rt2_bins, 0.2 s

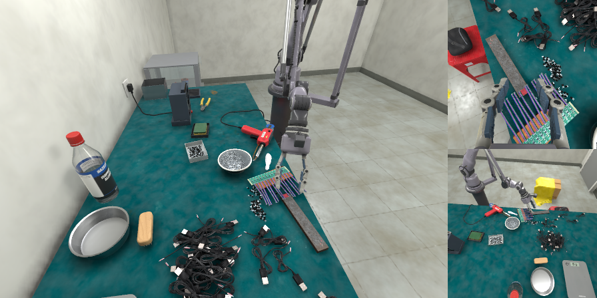R 499 267 822, 53 24 -82, 40 -91 -1, 52. Camera 934 398 1282, -60 -52 -61, -63 77 -4

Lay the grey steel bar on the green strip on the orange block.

0 137 141 127 128 128 158 131
